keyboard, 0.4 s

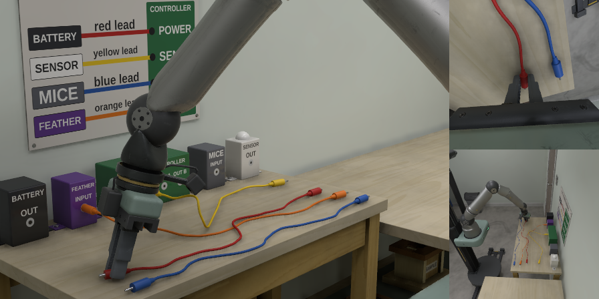R -159 404 964, -26 96 -13, 44 0 -90, 12. Base. Camera 419, 0 23 97, 100 0 0

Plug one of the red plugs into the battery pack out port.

> a6 r21 w5 e3 x12
